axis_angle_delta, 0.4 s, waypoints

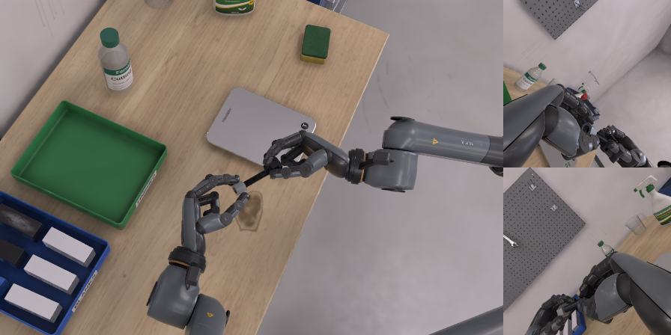R 495 180 258, -12 99 -12, 99 12 -4, 7, tips 17 37 123, 25 60 124, 6 60 124, -14 43 57. L 476 260 254, 23 -97 1, -97 -23 -10, 17, tips 18 -30 123, 25 -63 125, 6 -63 125, -14 -43 56. Camera 88 456 1223, 39 -22 -89, -35 -93 8

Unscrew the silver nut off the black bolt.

right position: 0.3 0.0 0.0; rotation: -0.21 0.98 0.00 46.4; gripper: 0.0; thumb: 0.4 2.3 -1.0; index: -0.1 -1.4 -0.6; middle: -0.1 -0.9 -0.4; ring: 0.0 0.0 0.0
left position: 0.1 -0.1 -0.1; rotation: 0.23 -0.97 0.00 50.1; gripper: 3.5; thumb: 0.0 0.8 0.0; index: 0.1 -0.9 -0.1; middle: 0.0 -1.0 -0.1; ring: 0.0 0.3 0.7
